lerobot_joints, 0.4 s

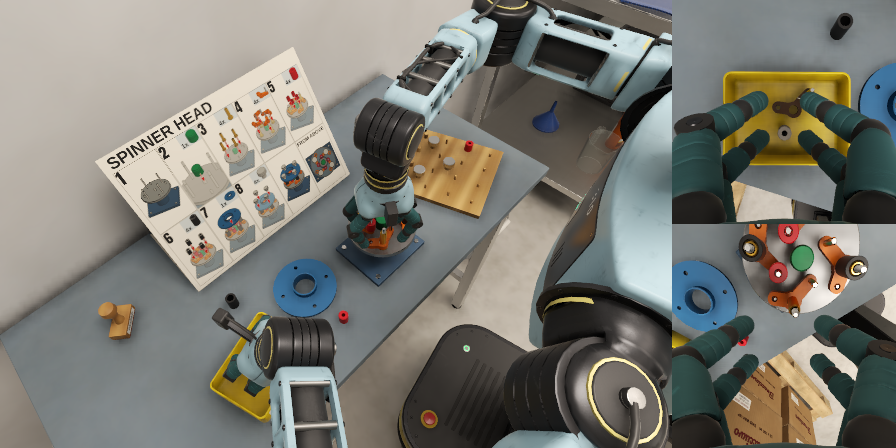R joints 93 5 -87 98 92 -94 -131, 363 70 166, 2 -2 -100, -72 -69 0, 46, tips 19 -31 131, 19 31 131, -19 31 131, -19 -31 131. L joints 105 93 -120 136 -126 63 -31, 428 336 95, 49 5 -87, 11 -99 0, 24, tips 18 20 131, 19 -20 131, -19 -20 131, -19 20 131. Torso joints 665. Base. Camera 184 406 739, 36 -44 -82, -82 -57 -5
{"right_j1.pos": 92.8, "right_j2.pos": 5.1, "right_j3.pos": -86.7, "right_j4.pos": 98.1, "right_j5.pos": 92.2, "right_j6.pos": -94.3, "right_j7.pos": -130.7, "right_grip.pos": 41, "right_thumb_x.pos": 18.8, "right_thumb_y.pos": -30.7, "right_thumb_z.pos": 131.0, "right_index_x.pos": 18.6, "right_index_y.pos": 31.3, "right_index_z.pos": 131.2, "right_middle_x.pos": -18.6, "right_middle_y.pos": 31.0, "right_middle_z.pos": 131.3, "right_ring_x.pos": -18.6, "right_ring_y.pos": -30.8, "right_ring_z.pos": 131.3, "left_j1.pos": 105.4, "left_j2.pos": 92.9, "left_j3.pos": -119.8, "left_j4.pos": 136.0, "left_j5.pos": -126.2, "left_j6.pos": 63.1, "left_j7.pos": -31.5, "left_grip.pos": 21, "left_thumb_x.pos": 18.3, "left_thumb_y.pos": 20.0, "left_thumb_z.pos": 131.1, "left_index_x.pos": 18.6, "left_index_y.pos": -20.1, "left_index_z.pos": 131.3, "left_middle_x.pos": -18.6, "left_middle_y.pos": -20.5, "left_middle_z.pos": 131.4, "left_ring_x.pos": -18.6, "left_ring_y.pos": 20.4, "left_ring_z.pos": 131.0, "t1.pos": 665.3, "forward.pos": 0.0, "left.pos": 0.0, "turn_left.pos": 0.0}

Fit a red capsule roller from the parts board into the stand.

{"right_j1.pos": 93.6, "right_j2.pos": 5.0, "right_j3.pos": -86.6, "right_j4.pos": 97.9, "right_j5.pos": 93.0, "right_j6.pos": -94.4, "right_j7.pos": -130.8, "right_grip.pos": 41, "right_thumb_x.pos": 18.8, "right_thumb_y.pos": -31.6, "right_thumb_z.pos": 131.0, "right_index_x.pos": 18.6, "right_index_y.pos": 31.3, "right_index_z.pos": 131.0, "right_middle_x.pos": -18.6, "right_middle_y.pos": 30.4, "right_middle_z.pos": 130.6, "right_ring_x.pos": -18.6, "right_ring_y.pos": -30.2, "right_ring_z.pos": 130.6, "left_j1.pos": 105.5, "left_j2.pos": 93.0, "left_j3.pos": -119.6, "left_j4.pos": 136.1, "left_j5.pos": -125.9, "left_j6.pos": 63.3, "left_j7.pos": -31.6, "left_grip.pos": 21, "left_thumb_x.pos": 18.3, "left_thumb_y.pos": 19.9, "left_thumb_z.pos": 131.2, "left_index_x.pos": 18.6, "left_index_y.pos": -20.0, "left_index_z.pos": 131.3, "left_middle_x.pos": -18.6, "left_middle_y.pos": -20.8, "left_middle_z.pos": 131.4, "left_ring_x.pos": -18.6, "left_ring_y.pos": 20.0, "left_ring_z.pos": 130.9, "t1.pos": 663.6, "forward.pos": 0.0, "left.pos": 0.0, "turn_left.pos": 0.0}
